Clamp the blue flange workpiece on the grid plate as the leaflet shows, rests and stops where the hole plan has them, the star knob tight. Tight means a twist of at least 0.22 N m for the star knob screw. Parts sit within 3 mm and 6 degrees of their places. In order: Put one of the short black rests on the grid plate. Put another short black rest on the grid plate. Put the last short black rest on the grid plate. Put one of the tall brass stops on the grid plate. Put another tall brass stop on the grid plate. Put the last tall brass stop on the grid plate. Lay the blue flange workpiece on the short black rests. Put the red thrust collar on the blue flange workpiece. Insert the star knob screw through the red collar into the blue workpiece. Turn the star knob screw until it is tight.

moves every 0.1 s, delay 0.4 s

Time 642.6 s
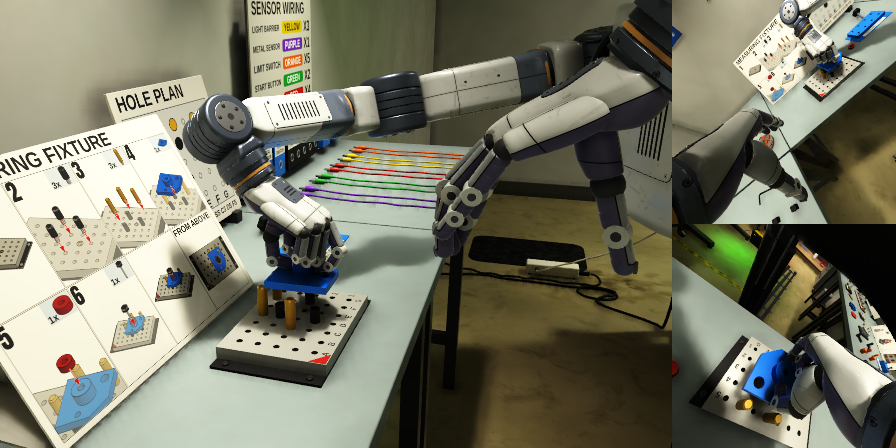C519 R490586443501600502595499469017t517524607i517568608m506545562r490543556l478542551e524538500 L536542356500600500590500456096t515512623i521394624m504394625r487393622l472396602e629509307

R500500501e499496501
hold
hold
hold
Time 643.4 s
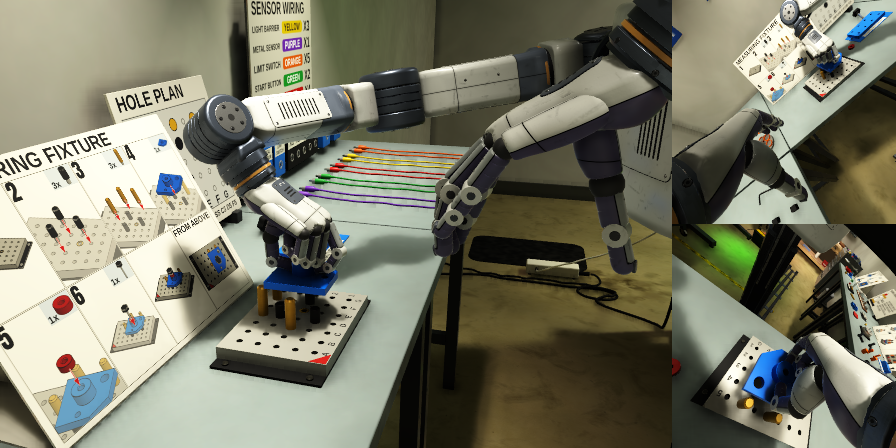C519 R490586443500600502595500469017t517524607i517568608m506545562r490543556l478542551e524536500 L536542356500600500590500456096t515512623i521394624m504394625r487393622l472396602e629509307

R500509500
R500513500
R500513500
R500509500
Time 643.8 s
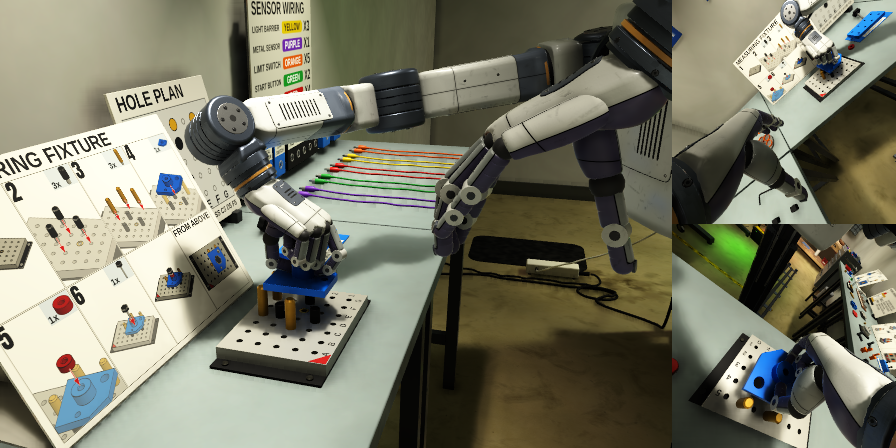C519 R490587443500600501595501468017t517524607i517568608m506545562r490543556l478542551e524536500 L536542356500600500590500456096t515512623i521394624m504394625r487393622l472396602e629509307

R499505499
R499502499
R499501499
hold
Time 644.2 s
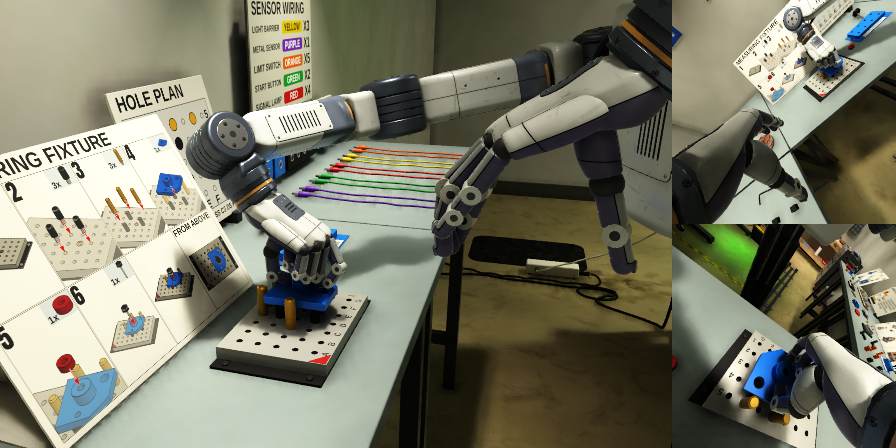C519 R490592443500600501595501468017t517524607i517568608m506545562r490543556l478542551e525539500 L536542356500600500590500456096t515512623i521394624m504394625r487393622l472396602e629509307

R499500500
hold
hold
hold
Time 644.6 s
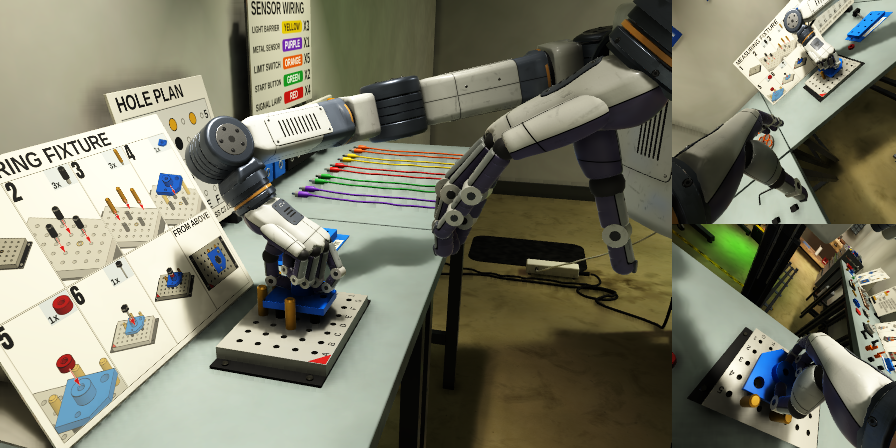C519 R490593443500600501595501468017t517524607i517568608m506545562r490543556l478542551e525539499 L536542356500600500590500456096t515512623i521394624m504394625r487393622l472396602e629509307

Rt500506498i501494498
Rt500500499i500499500
Rt500498500i500502500
Rt500495501i500504500
Rt499493500i499507499m500499503r500499502l500499501
Rm500499506r500497503l501497503
Rt499499499i499503500r500498506l501498505
Rm500500506r500499504l500499503
R500498500m500500506l500500502
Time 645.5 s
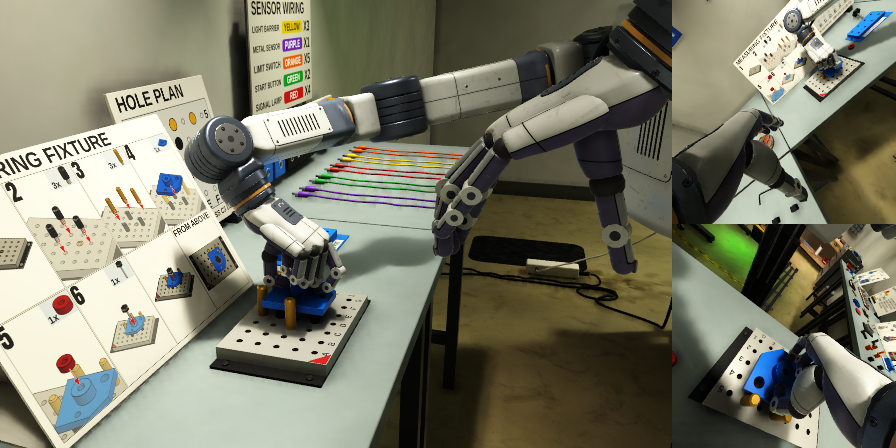C519 R489593443500600501595501468020t517522607i517570608m506545562r490543556l478542551e525539499 L536542356500600500590500456096t515512623i521394624m504394625r487393622l472396602e629509307

R500494500r500500502l500500502
R500488502500501500500m500500503
R500480506500502500500r500500502
R500483517500504500500r500500502l500500502
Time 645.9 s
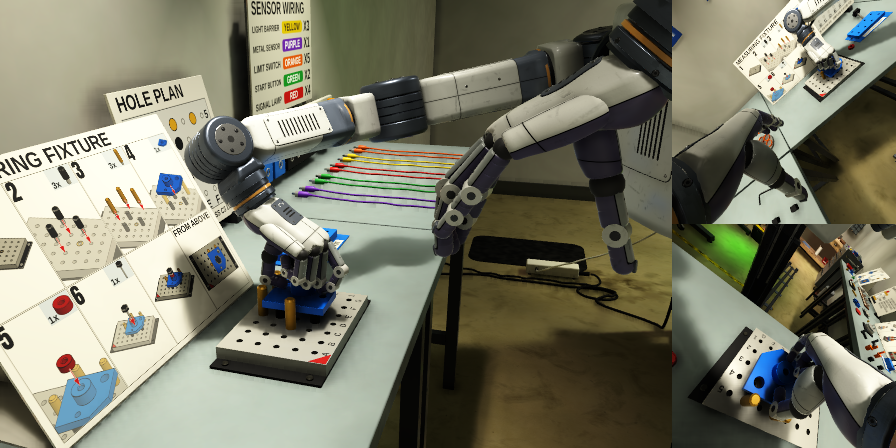C519 R489593443500600501595501468027t516518607i516575608m506544569r490540561l479539555e525539499 L536542356500600500590500456096t515512623i521394624m504394625r487393622l472396602e629509307

R499496532500508500500r500500502
R499511544499511500500t501500500r500500502e505509549
R499519551499513499500l501500501e509509553
R499522554500514499500r500500501
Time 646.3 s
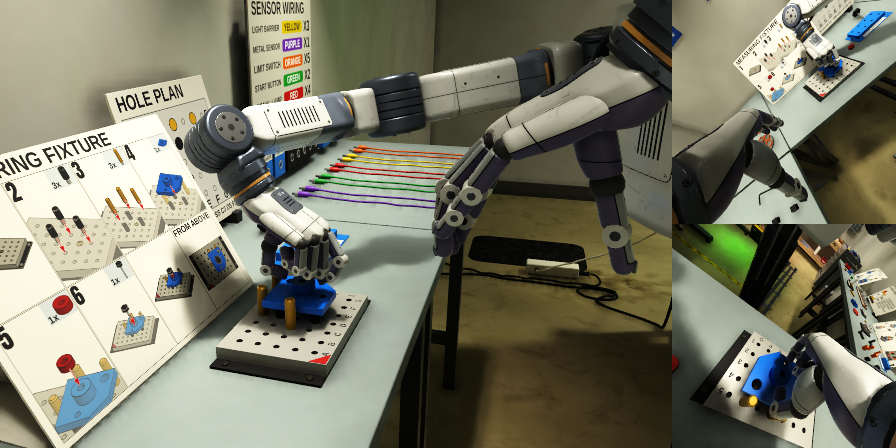C519 R489588444500600501594501467026t516519606i516575608m506544574r490540563l478539557e524538501 L536542356500600500590500456096t515512623i521394624m504394625r487393622l472396602e629509307

R499523553500513500500
R499519545500511500500
R499515534500509500500
R500508519500505500500
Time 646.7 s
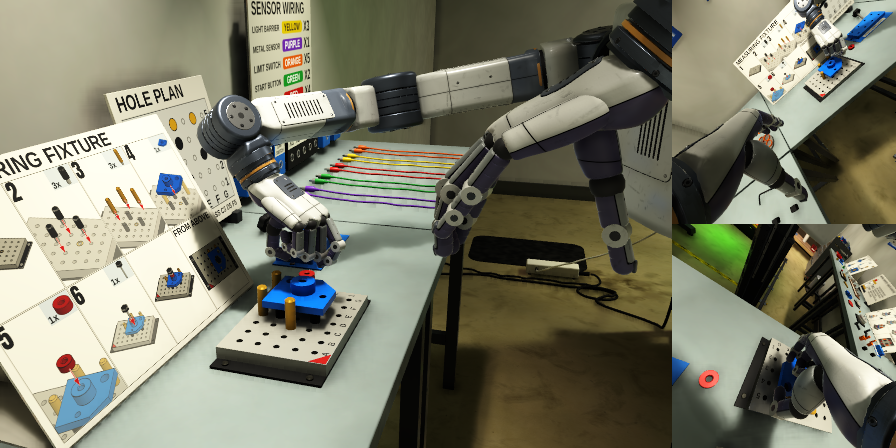C519 R489590460500600500589501454026t516519606i516575608m506544574r490540565l478539559e527540519 L536542356500600500590500456096t515512623i521394624m504394625r487393622l472396602e629509307

R500503508
hold
hold
hold
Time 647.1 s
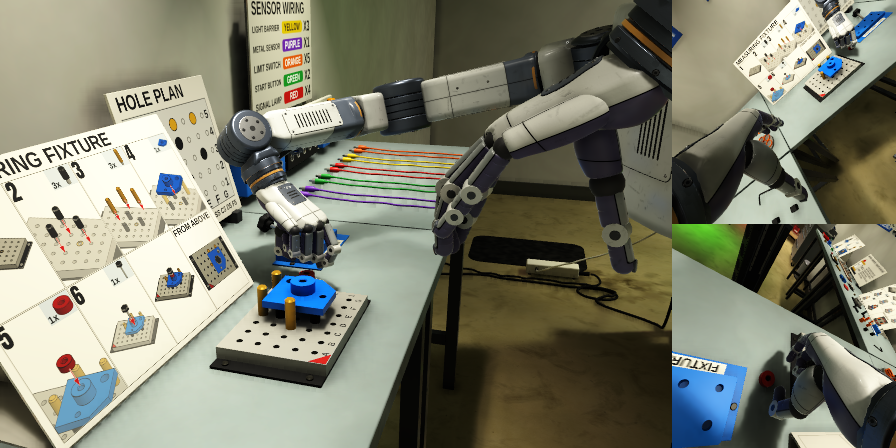C519 R489598479500600500580500440026t517518606i516575608m506544574r490540566l479539559e533544535 L536542356500600500590500456096t515512623i521394624m504394625r487393622l472396602e629509307

hold
R500505500
R500510499
R500514499
